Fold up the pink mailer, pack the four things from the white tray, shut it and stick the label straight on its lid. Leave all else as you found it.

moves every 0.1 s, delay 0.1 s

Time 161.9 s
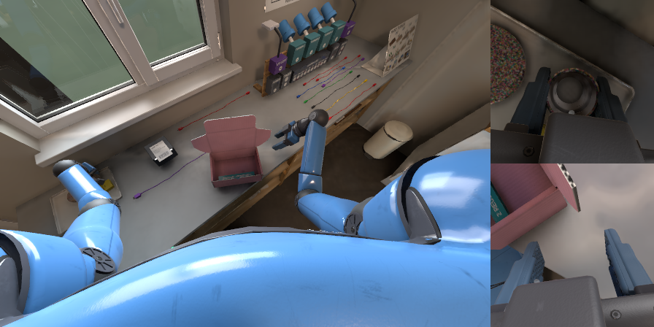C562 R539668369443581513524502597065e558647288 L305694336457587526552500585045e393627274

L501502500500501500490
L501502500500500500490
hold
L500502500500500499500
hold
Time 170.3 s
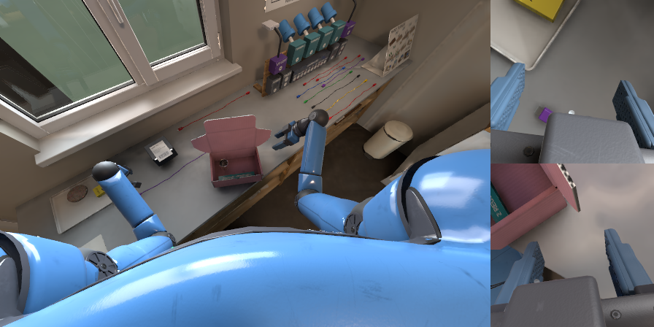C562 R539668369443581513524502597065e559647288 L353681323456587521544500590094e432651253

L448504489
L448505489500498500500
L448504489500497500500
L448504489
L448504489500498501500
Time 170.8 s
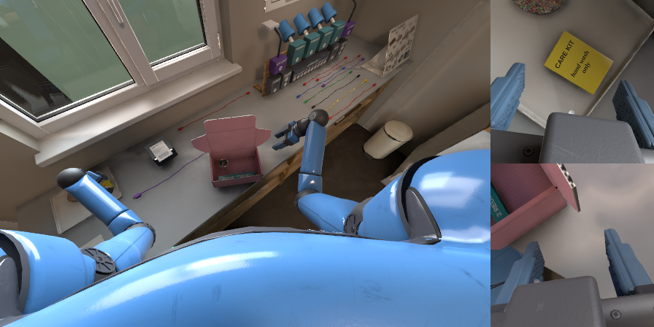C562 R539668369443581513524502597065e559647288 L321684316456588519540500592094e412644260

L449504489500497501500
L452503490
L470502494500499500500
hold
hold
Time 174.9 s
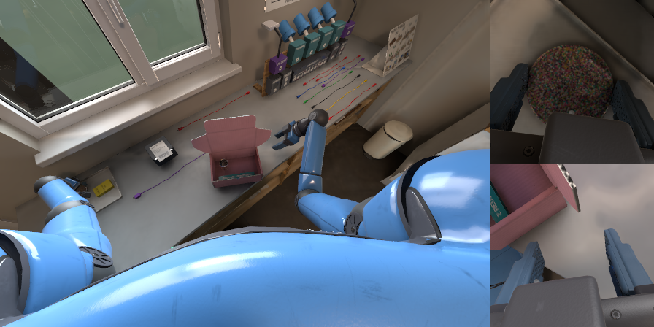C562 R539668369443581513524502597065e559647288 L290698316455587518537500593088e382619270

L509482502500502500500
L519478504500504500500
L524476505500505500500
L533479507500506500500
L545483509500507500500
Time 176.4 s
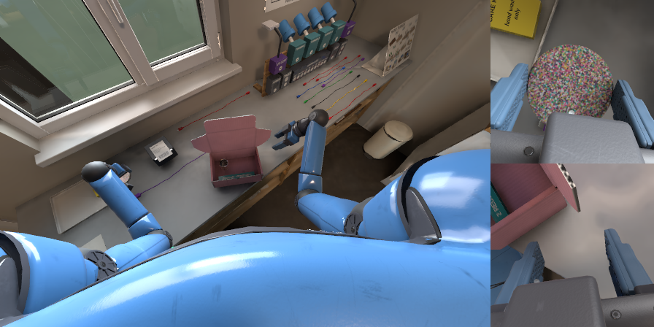C562 R539668369443581513524502597065e559647288 L357678328462587531566501575088e429650254

L555496509500508500500
L555495509500508499500
L555495510500508499500
L554495510500507500500
L555496509500507500500
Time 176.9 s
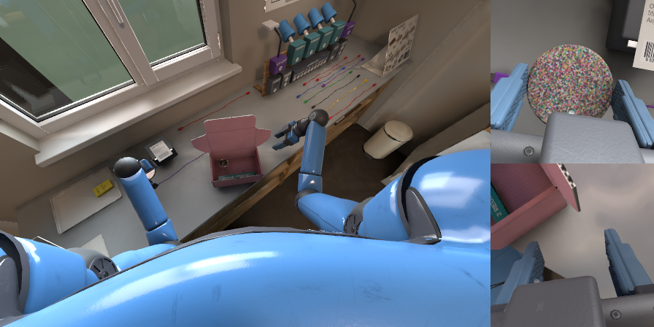C562 R539668369443581513524502597065e559647288 L387675333467587536576502565088e440653247

L555495510500508499500
L555496510500508499500
L555496509500508500500
L555496509499508500500
L555496509499507499500
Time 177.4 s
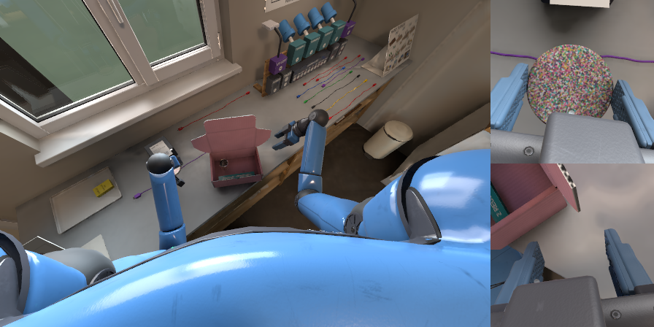C562 R539668369443581513524502597065e559647288 L417672338472587540584502554088e445654242

L555496510500507499500
L555496510500508499500
L556497510500508500500
L556498510500508500500
L555499510500508499500
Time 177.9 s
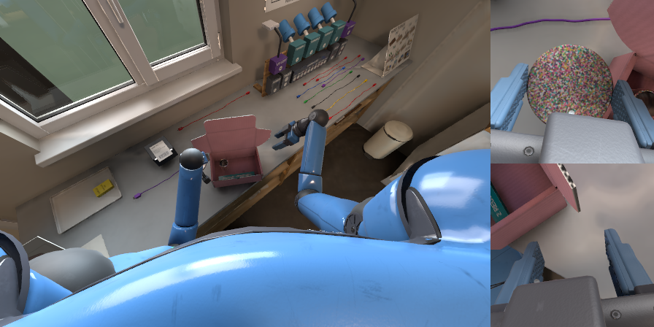C562 R539668369443581513524502597065e559647288 L447670343477587543591503542088e447653246

L555501510500508499500
L555505510499508499500
L555508511500508499500
L553513512500508499500
L551519513500509499500
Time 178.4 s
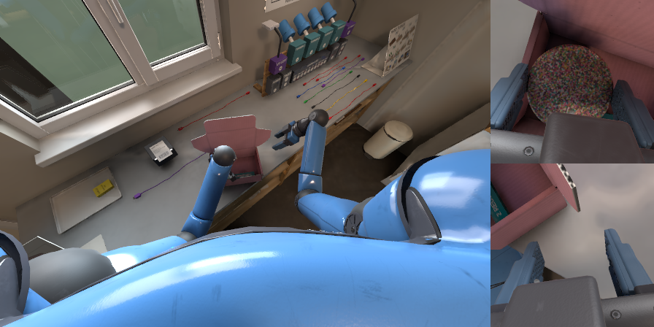C562 R539668369443581513524502597065e559647288 L477673348484588546596502529088e454652254

L547523518501509498500
L542525524501509498500
L527530518501506499500
L510535507
L501534501
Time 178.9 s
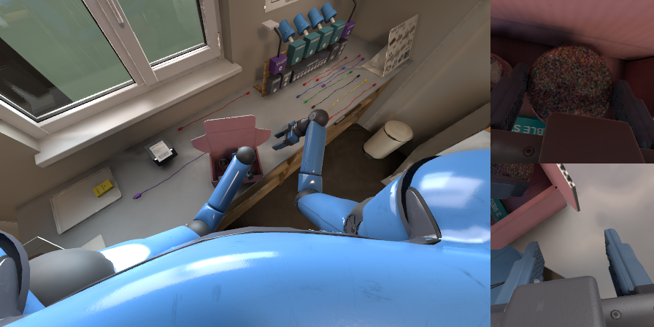C562 R539668369443581513524502597065e558647287 L497687357492587548599501516088e461649261

L499527500
L498518499
L499511499500500500510
L500505500
hold
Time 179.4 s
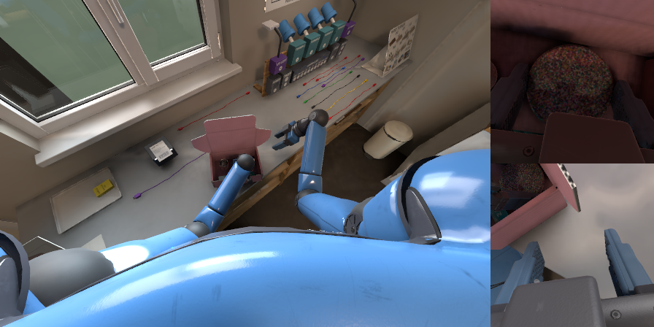C562 R539668369443581513524502597065e559647288 L497699357492587548599500516088e460649260

hold
hold
hold
L500489500
L500477500
L500466500
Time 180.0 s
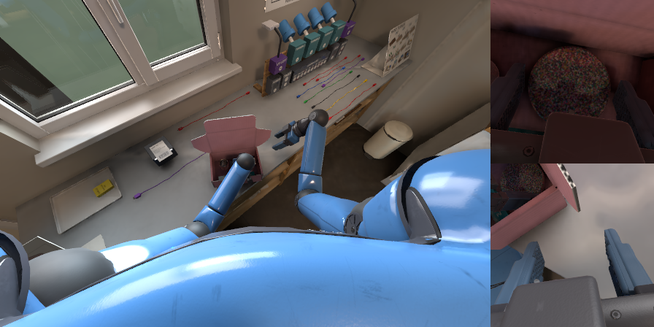C562 R539668369443581513524502597065e559647288 L497695357492587548599500516094e460649260

L498460499500499500500
L486465496499492499500
L472475493498485498496
L462482491497482498500
L457485490497482498493
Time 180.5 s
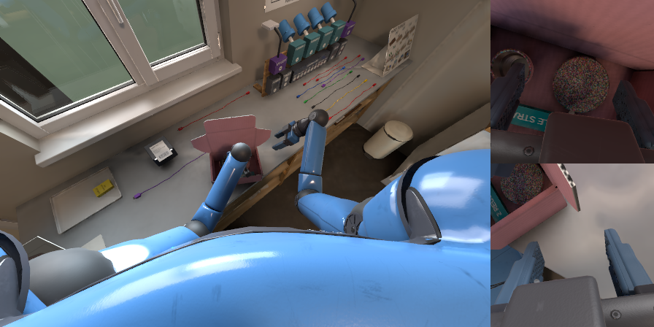C562 R539668369443581513524502597065e558647288 L489678355487588545595498530093e460649261

L455488489498482498500
L454491488498482498500
L453495487497482499500
L453497488497481498496
L452498488498481498500
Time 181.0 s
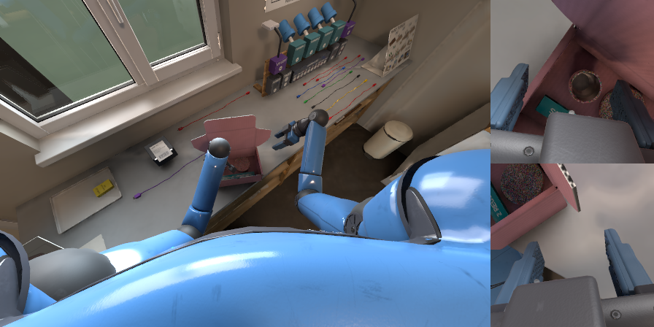C562 R539668369443581513524502597065e559647288 L464673349477591535580497560083e454651259

L451500488498482498497
L452501489498482498500
L452501489498482498500
L451502490498482498500
L451502491498482498500
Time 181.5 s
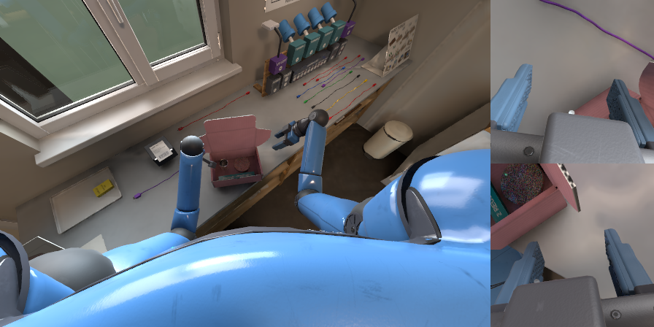C562 R539668369443581513524502597065e559647288 L437673343472593523554496584080e448651257

L451503491499482498500
L451504491499482499500
L450505492499482499500
L450505493500482498500
L449506493500482498500
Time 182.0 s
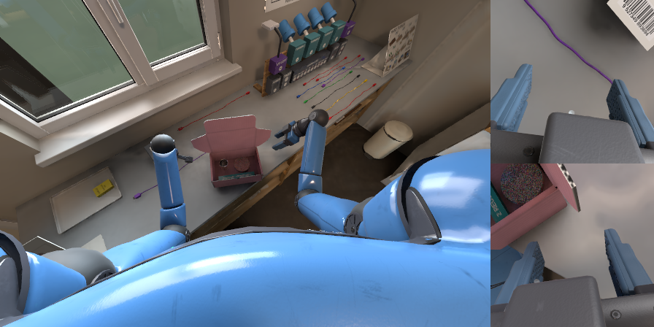C562 R539668369443581513524502597065e559647288 L410675338470595511522496597080e442651259

L449506493500482498500
L450506493500482499500
L450506493500482499500
L450506493500482498500
L450506493500482498500
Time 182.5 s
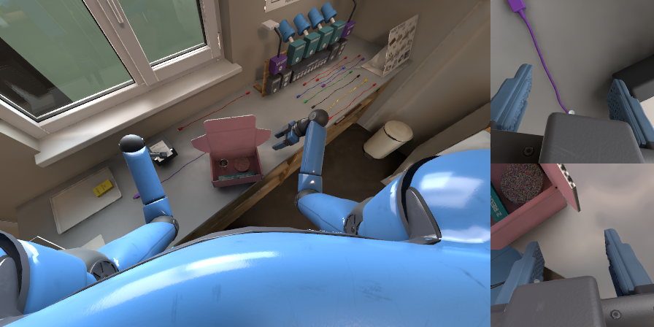C562 R539668369443581513524502597065e559647288 L379679334473596499484496599080e430647267

L450506493500482499500
L450506493500482499500
L450506493500482498500
L450506494500482498500
L450506494500482498500
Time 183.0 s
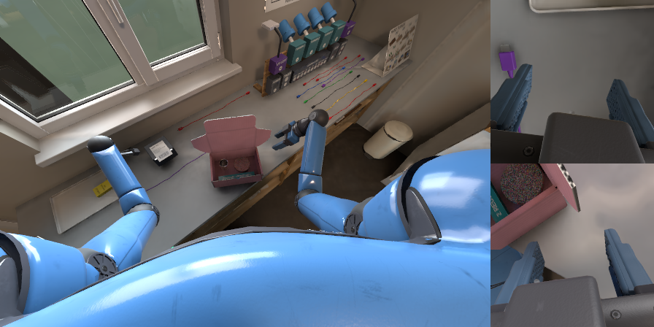C562 R539668369443581513524502597065e559647288 L354683331478597491454498589080e417641273

L450506494500483499500
L451506494500483499500
L455505495500484499500
L472502497501490499500
L490500499
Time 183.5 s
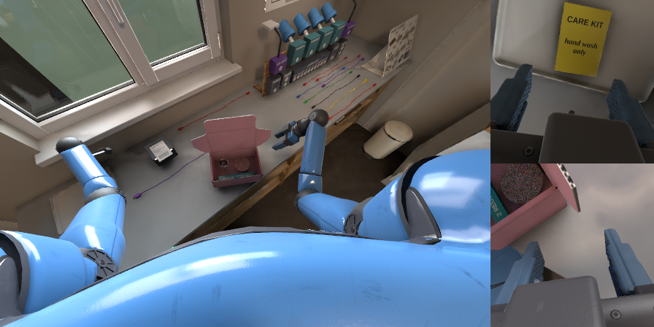C562 R539668369443581513524502597065e559647288 L328686327486598485428501570080e397624282

hold
L501499501500500501500
hold
hold
hold
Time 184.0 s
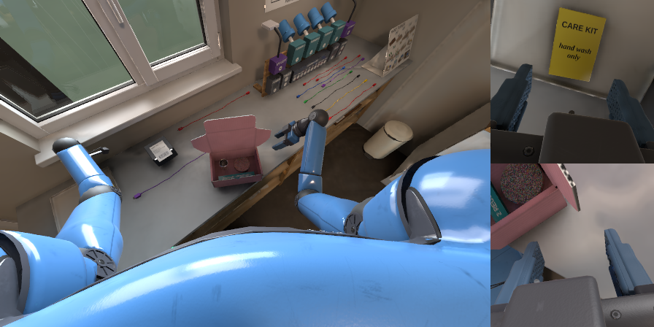C562 R539668369443581513524502597065e558647288 L327686328486598485428500569080e394622283

hold
L492512491500502500500
L484525483500503500500
L485526484
L490521491
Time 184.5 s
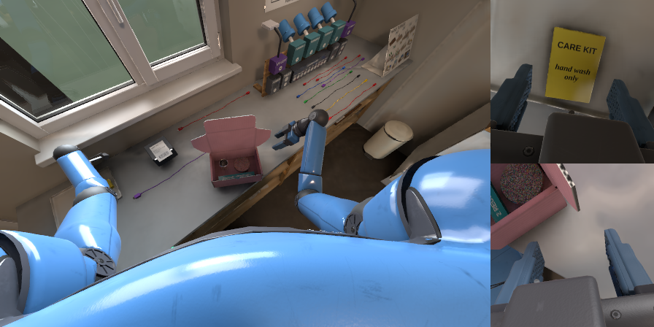C562 R539668369443581513524502597065e559647288 L322695322485598485429500571080e391620281

L496515496
L499509499
L501504500
hold
hold
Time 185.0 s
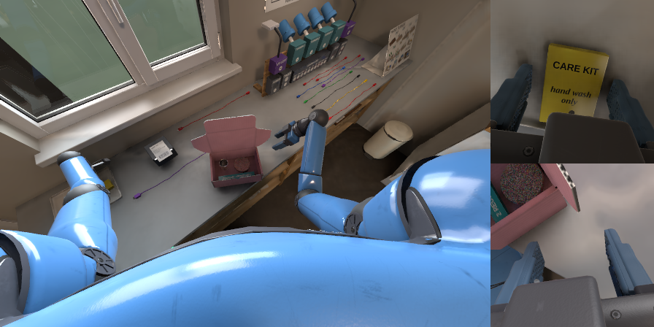C562 R539668369443581513524502597065e559647288 L321700321485598485429500571080e389617282

L500500500500500500460
L500500500500500500460
L500499500500500500460
L500499500
L500500500500500500460
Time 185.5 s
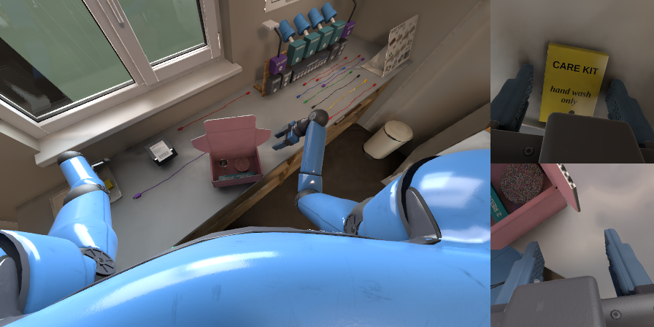C562 R539668369443581513524502597065e559647288 L321699321485598485429500571070e389617282

L500500500500500500460
L500500500500500500490
L500500500500500500490
L500500500500500500490
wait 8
L500495500
L501488500500501500500
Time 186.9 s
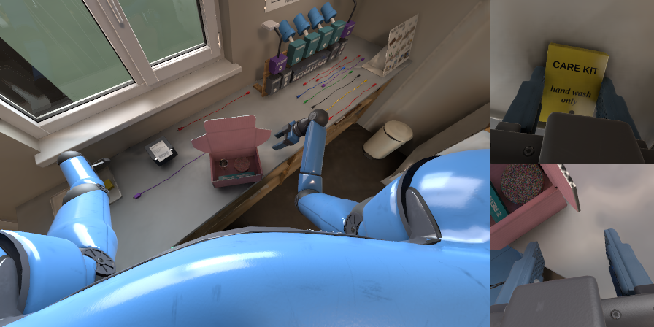C562 R539668369443581513524502597065e559647288 L321700321485598485429500571054e389617282

L508482501500505500500
L516478501501509500500
L520476502501510501500
L530478504500513501500
L542482506500516500500
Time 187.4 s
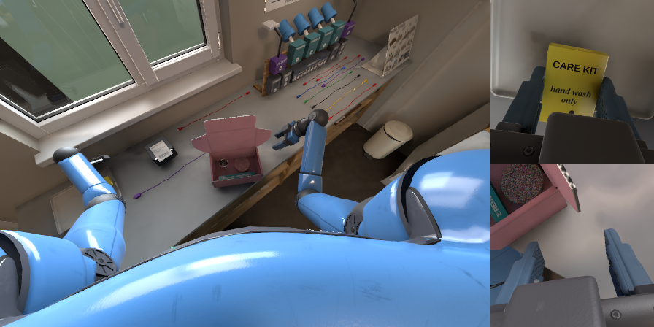C562 R539668369443581513524502597065e559647288 L327690322483598489438498578054e398628277

L549487508501518500500
L551489509501518500500
L552491509501518500500
L553492510501518500500
L553493510501518500500
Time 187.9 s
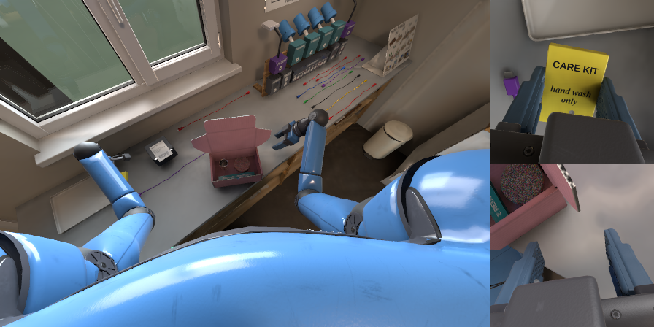C562 R539668369443581513524502597065e559647288 L353682326479598497466496594054e416642270

L553493510500518500500
L553493510500518501500
L553494510501518501500
L553494510501518500500
L553494510501518500500
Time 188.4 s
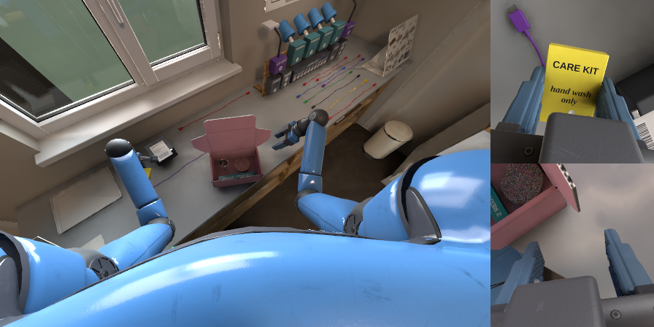C562 R539668369443581513524502597065e559647288 L382678332478597506500494600054e431649263

L553494510502518500500
L553495510502518500500
L553495511501518500500
L553496511501518501500
L554495511501518501500
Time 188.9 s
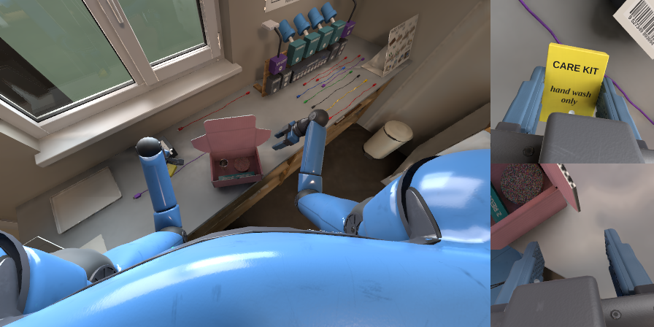C562 R539668369443581513524502597065e559647288 L411675337480597515533492594054e440651258

L554495510501518500500
L553495510501518500500
L553496510501518500500
L554496510501518500500
L554496510500518501500
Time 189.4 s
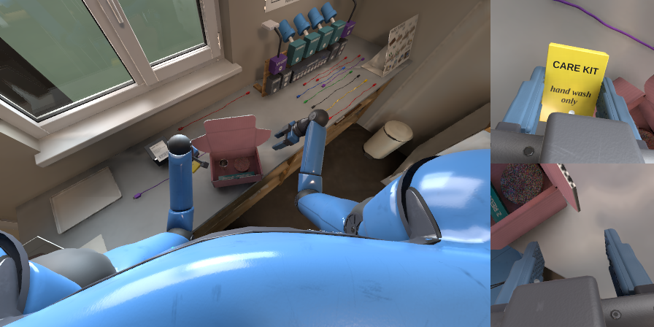C562 R539668369443581513524502597065e559647288 L440672343485596523563491577054e446651257

L554498509499518501500
L554501509498519501500
L553504509498519501500
L552507508497518500500
L551510508497518500500
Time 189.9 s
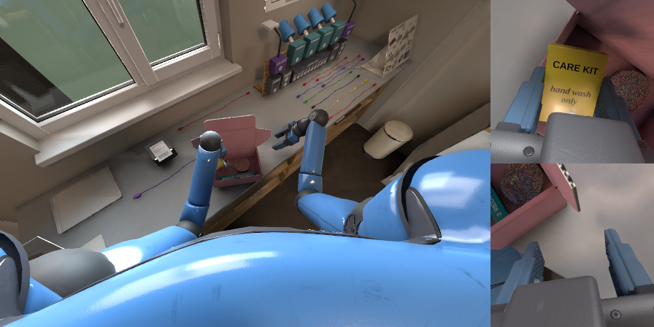C562 R539668369443581513524502597065e559647288 L470672347491596525586495551054e454649263

L550513510497518501500
L545516514497518501500
L539519519497518501500
L524527514498512501500
L509534506
